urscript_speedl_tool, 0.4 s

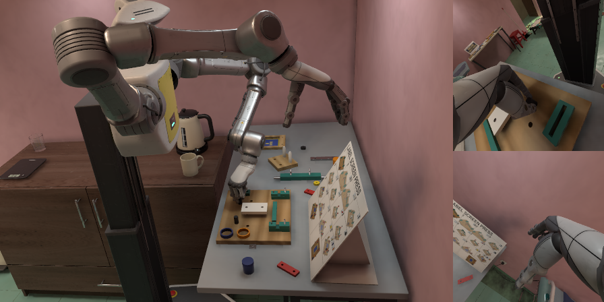R 160 367 843, 0 100 0, 100 0 -3, 104, tips 9 -10 133, 25 112 135, 7 113 135, -11 113 131. L -43 877 1309, 0 100 1, 62 -1 79, 6, tips 16 -34 134, 17 -64 136, 7 -49 68, -11 -47 60. Base. Camera 922, -5 45 89, 99 11 0

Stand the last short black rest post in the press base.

speedl(in_tool([0.000, 0.000, 0.000, 0.00, 0.00, 0.00]), a=5) # right
rq_move(0) # right
set_thumb([0.000, 0.000, 0.000]) # right
set_index([0.000, 0.000, 0.000]) # right
set_middle([0.000, 0.000, 0.000]) # right
set_ring([0.000, 0.000, 0.000]) # right
speedl(in_tool([0.001, 0.000, -0.012, 0.00, 0.00, 0.00]), a=5) # left
rq_move(227) # left
set_thumb([-0.003, 0.015, 0.000]) # left
set_index([-0.003, -0.015, 0.001]) # left
set_middle([0.000, 0.000, 0.000]) # left
set_ring([0.000, 0.000, 0.000]) # left
set_base([0.000, 0.000, 0.000])
